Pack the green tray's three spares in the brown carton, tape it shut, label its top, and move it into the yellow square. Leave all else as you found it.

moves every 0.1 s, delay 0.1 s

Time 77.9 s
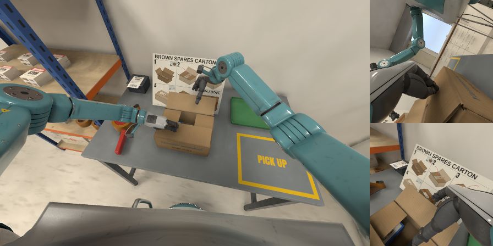C554 R513612371459589482500520598096t515488623i521605624m504607625e569578294 L487634336564575516425556535000t512453622i522454624m503449627e407561301 E503554

R503502505496511501500
R503504506496511502500
R503508507496510502500
R502513507497507501500
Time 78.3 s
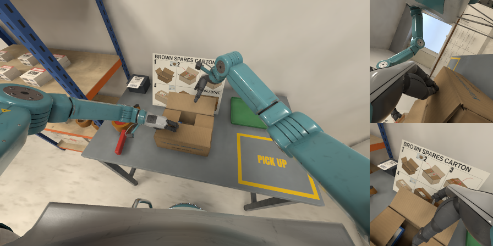C554 R514614373454587483515526595096t515488623i521605624m504607625e567577295 L487634336564575516425556535000t512454622i522454624m503449627e407561301 E503554

R501518504498504500500
R500524497498501500500
R498520488
R496504481
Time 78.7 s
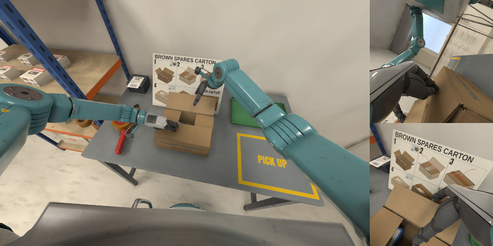C554 R514622372453587482517529594096t515488623i521606624m504607625e566580293 L487634336564575516425556535000t512453622i522454624m503449627e407561301 E503554

R495491476e517511490
R495488471500500500500i500497501
R494490468500500500500i499494502
R494494466502500499500i499493503
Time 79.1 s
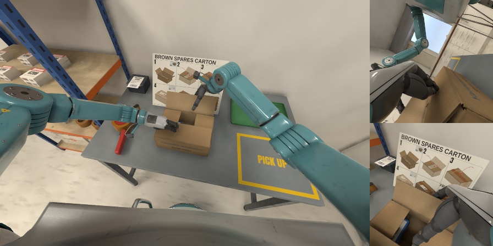C554 R512617362453587485518526595096t515488623i522608623m504607625e573585288 L487634336564575516425556535000t512454622i522454624m503449627e407561301 E503554

R493499466503499499500
R493505466504499499500i498496501 Lt504498500
R494511468505500499500
R494516471506500498500m500499501
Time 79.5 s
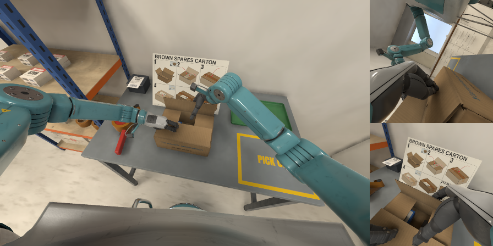C554 R509617348455589492519518597096t515488623i521604625m504608625e578593280 L487634336564575516425556535000t512454623i522454624m503449627e407561301 E503554

R495522475506499498500i499499501
R496527480507499498500
R498532485507500499500i499500500m499496501
R498535490507500499500i500501500e505513480
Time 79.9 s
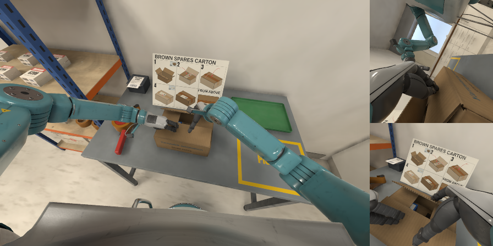C554 R508627341457590503519505598096t515488623i520603625m505609625e581600271 L487634336564575516425556535000t512454623i522454624m503449627e407561301 E503554

R499531494505500498500m498495501
R500520497i501502499m498495501
R500510500499500500500m497495501
Rm497495502
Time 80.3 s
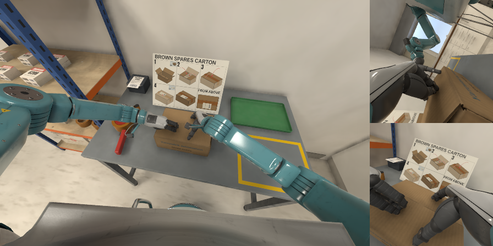C554 R507634340458590509518498598096t515488623i521605624m505607625e581602267 L487634336564575516425556535000t512454623i522454624m503449627e407561301 E503554

R501505500i500501500
hold
hold
Rm497496501
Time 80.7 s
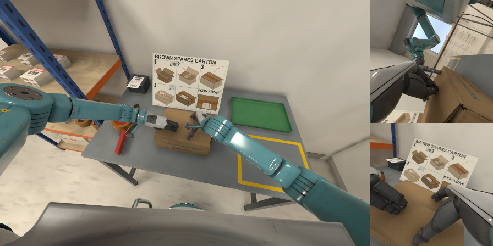C554 R507634340458590509518498598096t515488623i521606624m505606626e581602267 L487634336564575516425556535000t512454623i522454624m503449627e407561301 E503554

R504497499 L494496499
R511480499 L483480498
R518465498 L473467497t503503501i499497501m501501498
R522460497m499498500 L470462498e468476485
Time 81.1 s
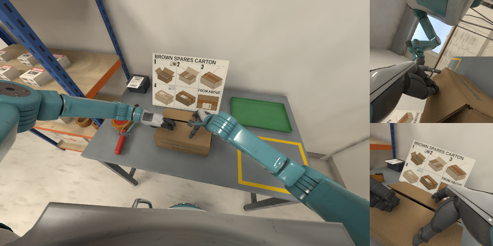C554 R511626339458590508519499598096t515488623i521606624m502604626e585600268 L481626335563576517424556534000t512455623i521454624m504449627e400555299 E503554

R524460496 L470461501e470480482
R527462495m501502499 L470462503t504497500i500502499m500504498e476480485
R523470496m502503499 L476469503t504495499i500503498m500505498e483481488
R512485498 L487485502t504496499e493490495
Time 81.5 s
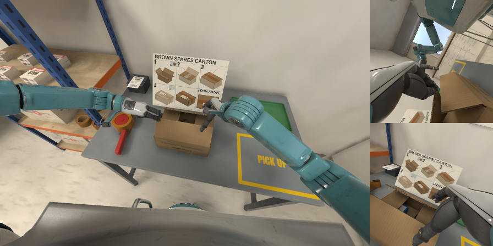C554 R522611337458590508519500598096t515488623i521606624m503605626e594595270 L469611336563576517424556534000t511454623i521453624m504448626e389546293 E503554

L497496501t504500500i500498500m501503498
Lt503503501i501496501m500502499
hold
Lt503502500
Lt502502500
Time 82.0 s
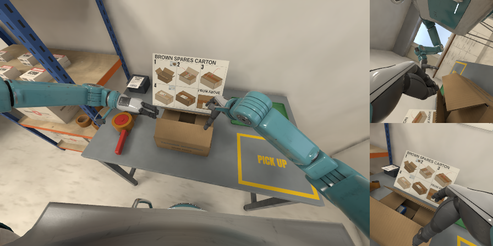C554 R522610337458590508519500598096t515488623i521606624m504606625e594594270 L468610337563576516425556535000t511456623i522453624m503448626e389546292 E503554

Li501497501
Lt502500500 B501501501
B504506508
Li501497501 B510516519
R498500501 B517527532
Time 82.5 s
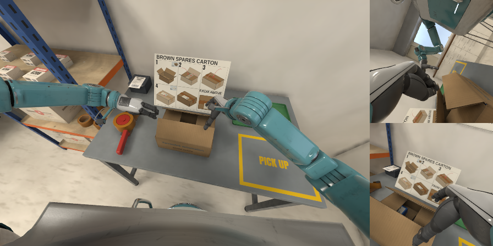C554 R522610337458590508519500598096t515488623i521606624m504606625e593594270 L468610337563576517424555535000t512456622i522453625m503448626e388546293 E503554

Lt501501500 B523536543
Li501497501 B527544552
L499500500 B529549558
B531553562
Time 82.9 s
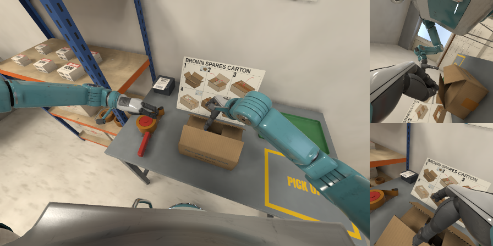C554 R522610337458590508518500598096t515488623i521606624m504606625e594594270 L468610337563576517424556535000t512456622i523452625m503448626e389545292 E503554

B532554563
B531552562
B528548558
B525543551
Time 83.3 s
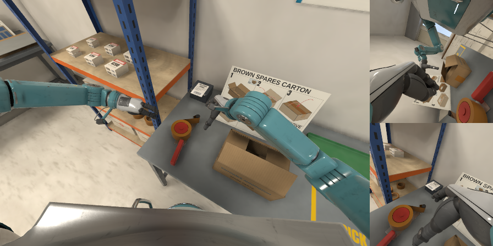C554 R522610337458591507519500598096t515488623i521606624m504606625e594594269 L468610336563576516425556535000t512456622i523452625m503448626e389545292 E503554

B521535542
B516526531
B510516519
hold
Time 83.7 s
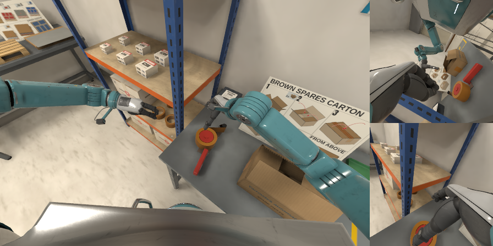C554 R523610337458591508519500598096t515488623i521606624m504606625e595594269 L469610336564575516425556535000t512456622i523452625m503448626e390546292 E503554

hold
hold
hold
hold
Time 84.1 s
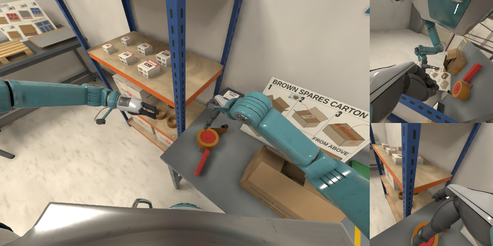C554 R522610337458590508519500598096t515488623i521606624m504606625e594594270 L468610337563576516425556535000t512456622i523452625m503448626e389546292 E503554

hold
hold
Li501498501
hold
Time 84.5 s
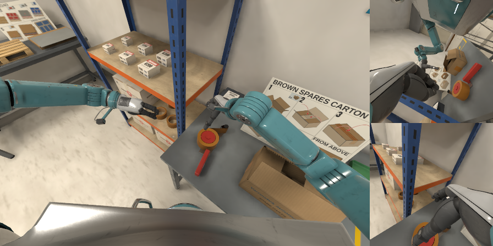C554 R522610337458590508519500598096t515488623i521606624m504606625e594594270 L468610337563576516425556535000t512456622i523451625m503448626e389546292 E503554

hold
hold
E490506
E467522
E444538
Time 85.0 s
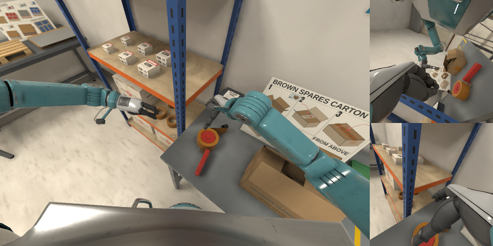C555 R520609337458590507516500599096t515488623i521606624m504606625e593594272 L466610336563576518424556533000t513456622i524450626m503449626e388545290 E502555

E435545
Lt499500500 E448536
Li499501500
hold
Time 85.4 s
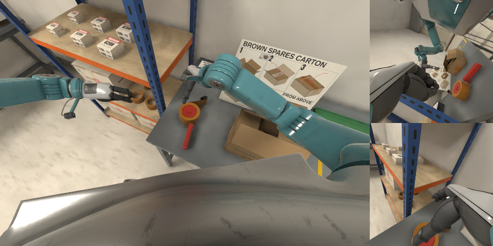C564 R494606341457590496492500600096t515488623i521606624m504606625e581591296 L442607327557576533418556513000t513456622i524450626m503449626e377542263 E488564

hold
hold
hold
hold
R500502495502492500500t500505501i500499500m500499500 Lm501502499
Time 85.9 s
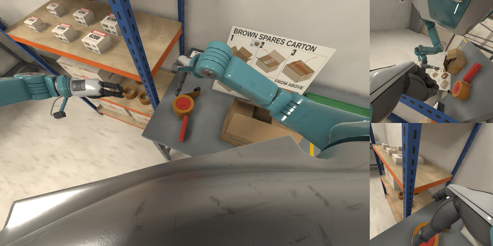C565 R491606341458590495489500599096t515488623i521606624m504606625e579591298 L439606326556576534418556511000t512456622i523451625m503449626e376542260 E487565

R499505491504485501500t500511501i500494501m500493500
R499506489505482501500t500515501i500489501m500488500
R499505489506482501500t500513500i500486500m500488500 Li500501500m500502499
R499505489506482502500t500512500i500488500m500488500
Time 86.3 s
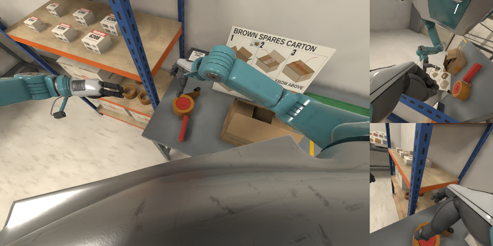C565 R490608338458591492469494595080t515501624i521596626m504597625e586589296 L439606326556576534418556511000t512457622i523451625m504449626e376542260 E487565

R499506489505481502500t500513500i500489500m500488500
R499506489505481501500t500507500i500488500m500488500 Li499501499
R499505490505482501500t500505500i500495500m500494500
R498505490505482501500t500503500i500495500m500495500
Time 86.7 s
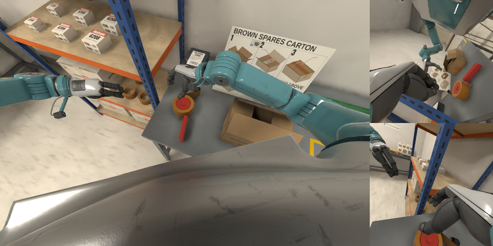C565 R490610333459591488444486582052t515513624i521580625m504582625e591586296 L439606326556576534418556511000t512457622i523451625m504449626e376542260 E487565

R499505489505482501500t500502500i500498500m500499500
R499505489505482501500t501510499i500492499m500496499
R499505489505482501500t500501500i500499500m500499500
R498506489505482501500t500509499i500494500m500495500
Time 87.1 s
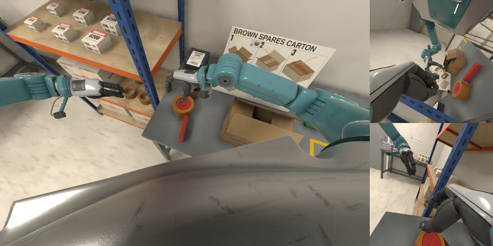C565 R489612328462591485425479563042t516520624i521575625m504578625e595583297 L439606326556576534418556511000t512457622i522450625m504449626e376542260 E487565

R498505489505481502500t499496500i500503500m500499500
R498505489505481502500
R499505490505482501500
R499506489505482501500
